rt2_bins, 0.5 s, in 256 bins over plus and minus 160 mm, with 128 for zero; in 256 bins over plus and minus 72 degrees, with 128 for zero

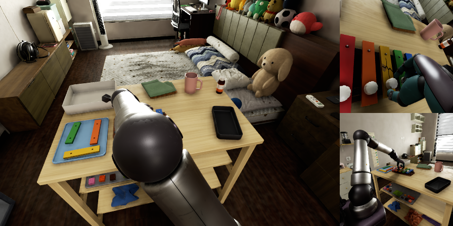R 581 258 67, -2 1 -100, 91 -41 -2, 17, tips 15 24 124, 15 70 125, 6 44 74, -10 40 66, -22 39 60. Camera 25 151 613, 75 -4 -67, -5 -100 0

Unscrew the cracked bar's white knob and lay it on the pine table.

0 128 128 126 127 128 36 214 128 128 128 128 124 128 128 128 128 128 128 128 128 128 128
